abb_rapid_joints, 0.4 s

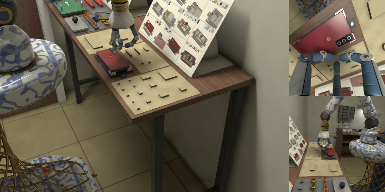R joints -13 29 -10 120 9 31 -32, 450 32 853, 0 0 -100, 87 50 0, 14, tips 0 -16 133, 13 8 132, -13 7 132. Torso joints 527. Base. Camera 37 -980 1436, 35 72 -60, 89 -45 -2
MoveAbsJ [-13.0,29.2,-9.5,120.3,8.5,31.2,-32.4], vmax, fine, tool0;
g_MoveTo 14.1;
Set_thumb [0.0,-15.7,132.6];
Set_index [12.9,7.5,131.9];
Set_middle [-12.5,7.4,132.2];
Set_torso [526.6];
Set_base [0.0,0.0,0.0];

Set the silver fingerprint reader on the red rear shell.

MoveAbsJ [-4.5,32.0,-6.0,115.0,5.2,33.3,-52.3], vmax, fine, tool0;
g_MoveTo 18.7;
Set_thumb [0.0,-17.2,132.9];
Set_index [15.2,8.7,132.3];
Set_middle [-15.1,8.5,132.7];
